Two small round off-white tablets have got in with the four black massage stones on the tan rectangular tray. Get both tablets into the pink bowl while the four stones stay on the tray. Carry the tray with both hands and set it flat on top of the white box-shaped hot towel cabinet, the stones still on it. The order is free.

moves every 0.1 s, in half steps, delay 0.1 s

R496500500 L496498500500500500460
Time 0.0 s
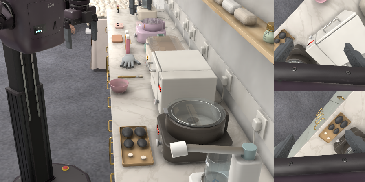C528 R452613554500600500565500576110e374541565 L506607649500600500565500576110e459541709

L496506500497502499460
L494520502497506497460e500504515
R496498501 L491544506491512495500e504518537
L488568507486518493500
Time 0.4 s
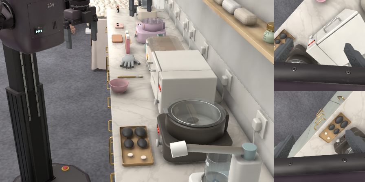C528 R452613554500600500565500576110e374541565 L505612649502600496568501573102e460543715

L485588510481524490460
L485598510480526489460
L485602510480526489460
R497500499 L484602509478528489460
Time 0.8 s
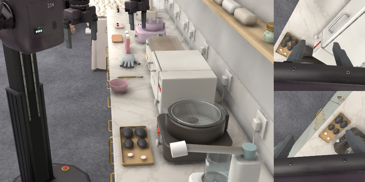C528 R452612555500600500564500576110e374541565 L503634651507598481581505558044e466561733

L483592505481526490471
L484578504485522491500e509590544
L484570504486520493500e492558533
L483572505486520493500e471504525
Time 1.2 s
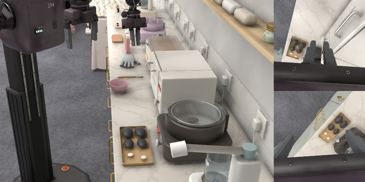C528 R452613554500600500565500576110e374542565 L500653652508594467591506541015e467581744

L482580509485522491500e467474513
L483584507483522490500e480484508
L485586500481526490500
L485584489481526490500
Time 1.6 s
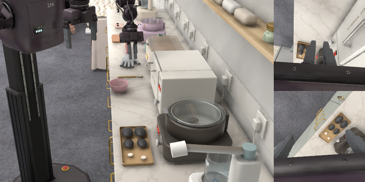C528 R451612554500600500565500576110e374541565 L497671652508588453597504523015e463578747

L484576472481524490500
L485566452484520491500
L484556429489510494500
L485542409493502499500
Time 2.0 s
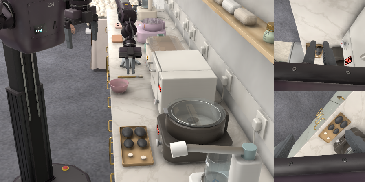C528 R452613554500600500564500576110e374541565 L494686641505581442600500508015e471593745

L489524399496500500500
L492512395496500500500
L492506393496500500500
L492506393495500498500
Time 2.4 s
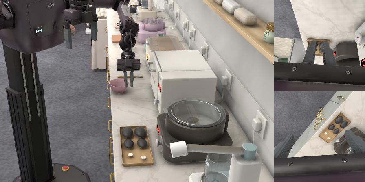C528 R452613554500600500565500576110e374541565 L493691618505579438600500508015e479623734

L492506393495500498500
L492506393496498500500
L492504393496498500500
L490504394496500500500
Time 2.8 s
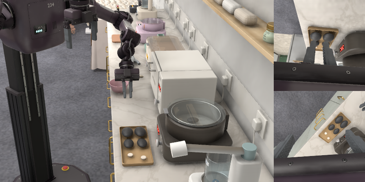C528 R452613554500600500565500576110e374541565 L492692593505576436600500509015e483641713

L492504393495500498500
L492506393495500498500
L492506395496500500500
L492504395494500500500
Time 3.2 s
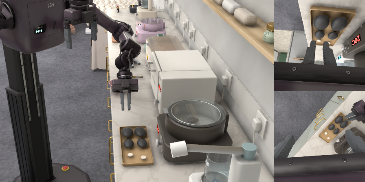C528 R452612554500600500565500576110e374541565 L491694569505574433600500508015e483649692

L492506395493498499500
L494506395495498498500
L494506395495500498500
L494506395493500499500
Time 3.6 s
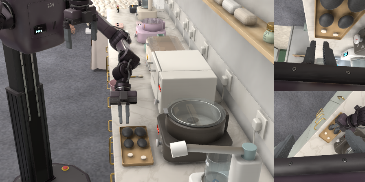C528 R452612554500600500565500576110e374541565 L489696545506571430600500508015e479650670

L497506396
L496514405496498500500
L497534423493498499500
L499548449493500499500
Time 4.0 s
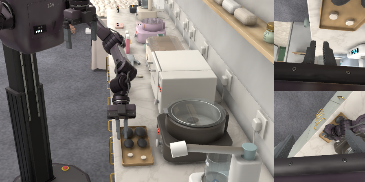C528 R451613554500600500565500576110e374541565 L488700523506569428600500508015e472646649

L502542478
L504526499
L504512505497498499500
hold
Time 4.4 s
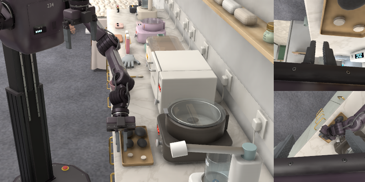C528 R451613554500600500565500576110e374541565 L488707520506567426600499508015e468646645

hold
L500498504
L500502504
L500510504
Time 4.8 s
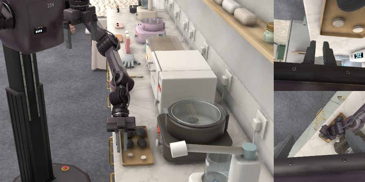C528 R451613554500600500565500576110e374541565 L489708520507567426600499508015e468646645

L498520505
L499528507
L500530506
L500524504
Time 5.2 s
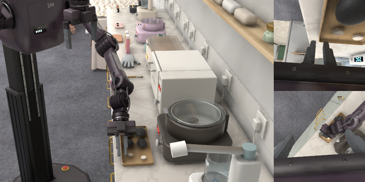C528 R451613554500600500565500576110e374541565 L489714520507567426600499508015e465647643

L497516503
hold
hold
hold
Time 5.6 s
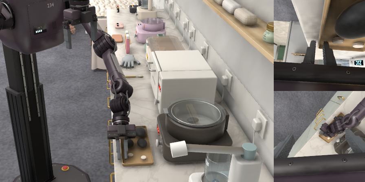C528 R451613554500600500565500576110e374541565 L489716520507567426600499508015e464647642

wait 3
L498496505
L496494506
hold
hold
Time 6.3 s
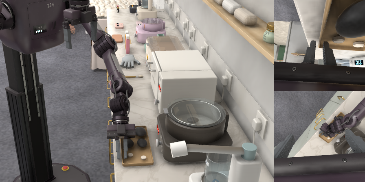C528 R451613554500600500565500576110e374541565 L488716520507567426600499508015e465647643

hold
L500498504500500500485
hold
hold
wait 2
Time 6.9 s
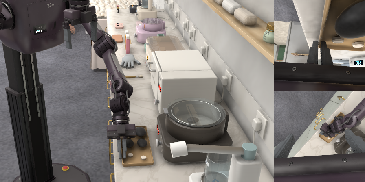C528 R451613554500600500565500576110e374541565 L489716520506567426600500508002e465647642

hold
L498496505
L494496511500502500500
L491496521500504500500
L488496535500506500500
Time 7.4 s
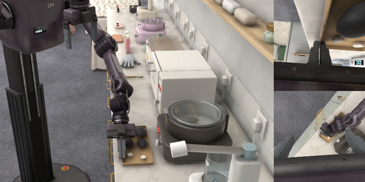C528 R451613554500600500565500576110e374541565 L488716522506567426600499507002e466648645

L483496550498510501500e529516551
L478496563498514501500
L474496569500516500500
L476496564500514500500
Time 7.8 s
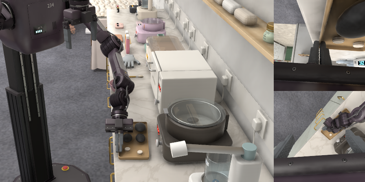C528 R452612554500600500564500576110e374541565 L483716535499567426600499498002e472653660

L480496551498510501500
L486496534498508501500
L492498518
L495498509500502500500
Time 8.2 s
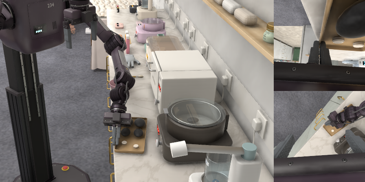C528 R452612554500600500565500576110e374541565 L481716543494567426600500491002e475655668

hold
L499496503
hold
L499498503500500500532
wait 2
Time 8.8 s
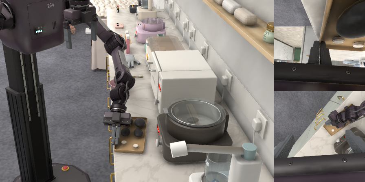C528 R452613554500600500565500576110e374541565 L480716543494567426600500491002e475655668

hold
L499498503
hold
L498496501
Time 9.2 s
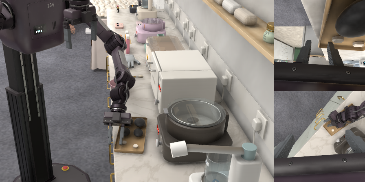C528 R452613554500600500565500576110e374541565 L481716543494567426600500491034e475654669

L498488501
L499478503503500501500
L503472507513500499500
L508470510521500498500
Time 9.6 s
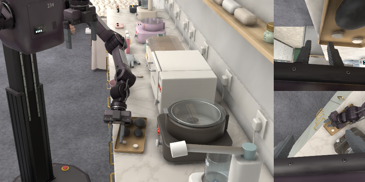C528 R452612554500600500565500576110e374541565 L481711544494572431600500491034e476653668

L524474516527500498500
L536484524531500496500
L533500523529500497500
L523516519527500498500
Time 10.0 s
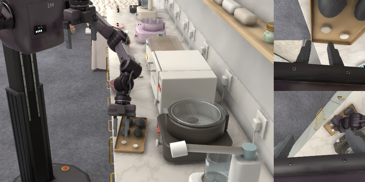C528 R452613554500600500565500576110e374541565 L488709547495584445600500491034e479645660

L512524514521500498500
L501526508513500499500
L498526505
L499518503
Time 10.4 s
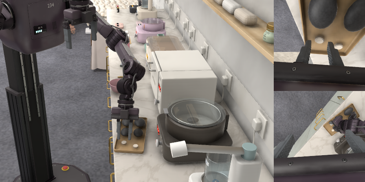C528 R451613554500600500565500576110e374541565 L489715549496589455600500491034e478643654

L499510503
hold
hold
L499496503500500500481
hold
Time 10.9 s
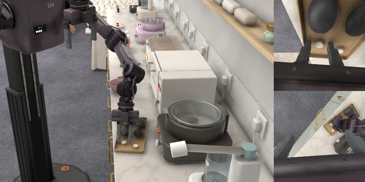C528 R452612554500600500565500576110e374541565 L489717549496589455600500491034e477644654

hold
hold
hold
hold
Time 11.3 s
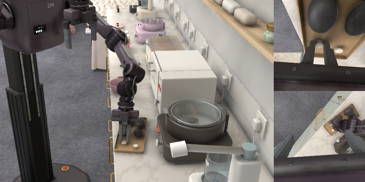C528 R451612554500600500565500576110e374541565 L489716549496589455600500491015e477643654

hold
L496492501
L496480501
L498454505
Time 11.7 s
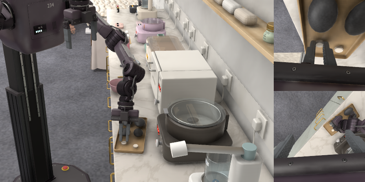C528 R452613554500600500565500576110e374541565 L489714549496589455600500491015e478643654

L497428514
L494430539e528484532
L492452572
L489474597
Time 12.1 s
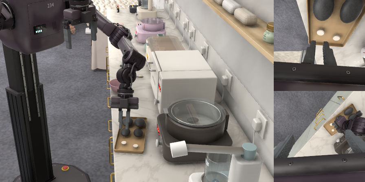C528 R451613554500600500565500576110e374541565 L489701557496589455600500491015e483641664

L489490606
L489498608
L488502608
L487502607
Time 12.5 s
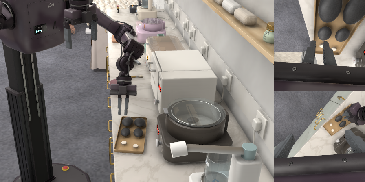C528 R452612554500600500565500576110e374541565 L487700581496589455600500491015e486644687

L487502607
L487502607
L489500606
L489500606
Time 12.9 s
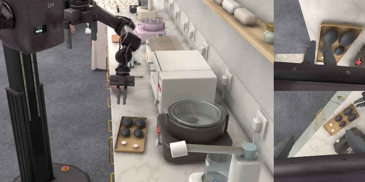C528 R452612554500600500565500576110e374541565 L484700605496589455600500491015e485640710

L489500606
L489500606
L488500604
L488500604
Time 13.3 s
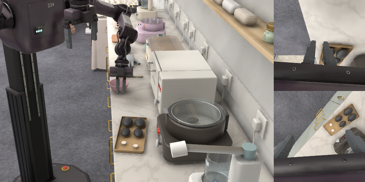C528 R452612554500600500564500576110e374541565 L482700631496589455600500491015e479625733

L486498605
L488498604
L488500604
L489500601e465386514
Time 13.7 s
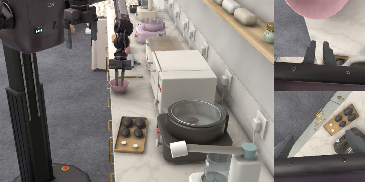C528 R452612554500600500565500576110e374541565 L480701652496589455600500491015e473594744

L490498592e465408505
L492496572
L494498550
L495500526
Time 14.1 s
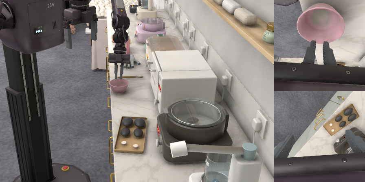C528 R452612554500600500565500576110e374542565 L479700669496589455600500491015e466578744

L497500510
hold
hold
hold
hold
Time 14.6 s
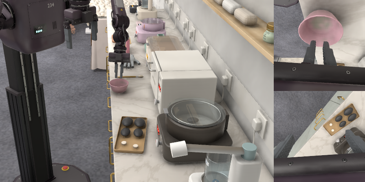C528 R452613554500600500565500576110e374542565 L479700669496589455600500491015e466578744

hold
L494500496
hold
hold
hold
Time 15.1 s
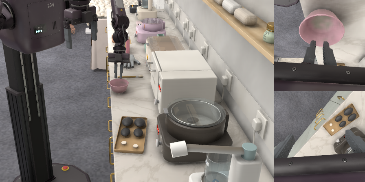C528 R452613554500600500565500576110e374542565 L478701669496589455600500491015e466578744

L499498487499500498519
L500498472
L501498448
L504498423
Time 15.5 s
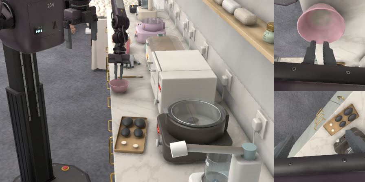C528 R452612554500600500565500576110e374542565 L479701662496589454600500491016e468583744

L506498407
L507498400
L507498398502500499500
L505496399
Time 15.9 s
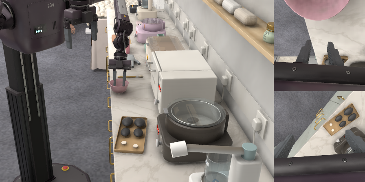C528 R452613554500600500565500576110e374542565 L481701641496589455600500491034e476610741

L505496399
L504498397500500500500
L504498397
L505496399
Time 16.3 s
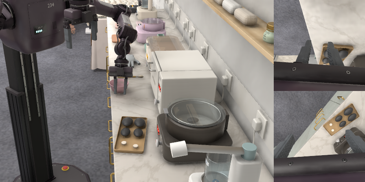C528 R452612554500600500565500576110e374542565 L483700618496589455600500491034e481635723

L505496399e522550394
L505498399
L505498399
L505496399
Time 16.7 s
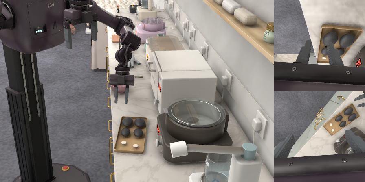C528 R452613554500600500565500576110e374541565 L485700595496589455600500491034e485644700

L507496398
L507496398
L505496401
L505498401
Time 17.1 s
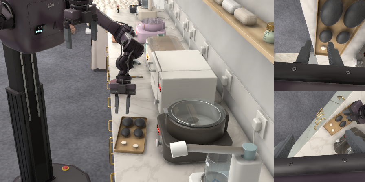C528 R452613554500600500565500576110e374541565 L487700572496589455600500491034e485645677

L507504400
L508512406
L506536429
L504558455
